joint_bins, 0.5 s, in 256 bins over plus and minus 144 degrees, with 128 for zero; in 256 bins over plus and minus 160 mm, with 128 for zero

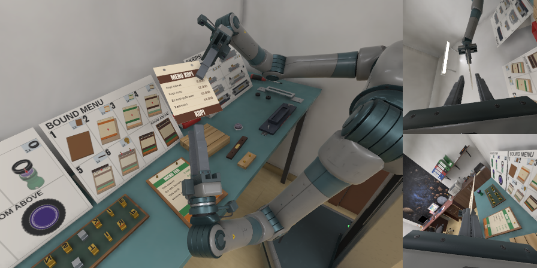R joints 75 -5 -46 86 -83 66 31, 523 300 1194, -25 91 -32, 61 -10 -79, 0. L joints 17 8 66 121 -62 87 -149, 430 433 1107, 60 -60 54, 61 -9 -79, 35. Torso joints 641. Base. Camera 124 747 1454, 53 -57 -63, -77 -64 -5

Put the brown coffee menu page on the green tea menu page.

128 128 128 128 128 128 128 1 129 128 127 129 126 127 129 69 128 128 128 128
